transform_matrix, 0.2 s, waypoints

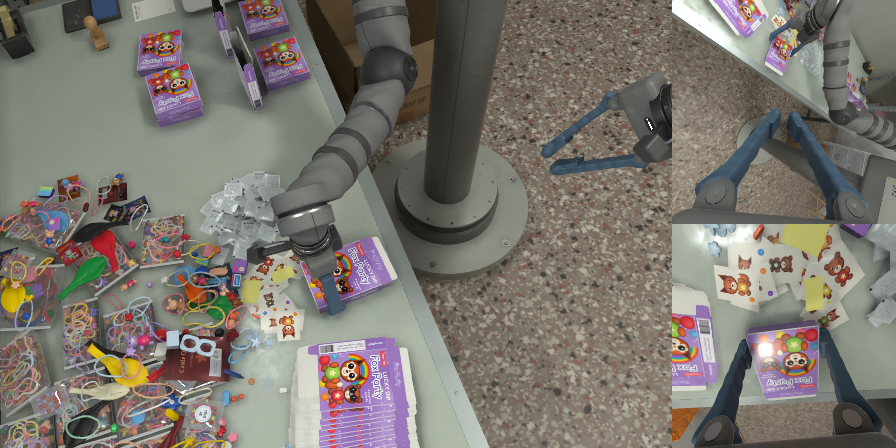R 612 -336 21, -1 2 -100, -92 -38 0, 101. L 574 23 306, -18 -64 -74, -72 -43 54, 10. Camera 1079 -239 1013, -51 -6 -86, 2 100 -8
right matrix: 0.381 -0.924 -0.011 0.612 -0.924 -0.382 0.022 -0.336 -0.024 0.002 -1.000 0.021; gripper: 0.101
left matrix: 0.667 -0.724 -0.177 0.574 -0.635 -0.427 -0.644 0.023 0.391 0.542 -0.744 0.306; gripper: 0.010

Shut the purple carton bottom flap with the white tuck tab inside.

right matrix: 0.382 -0.924 -0.011 0.612 -0.924 -0.382 0.019 -0.336 -0.022 0.003 -1.000 0.020; gripper: 0.124
left matrix: 0.663 -0.728 -0.175 0.574 -0.636 -0.426 -0.643 0.023 0.394 0.538 -0.745 0.306
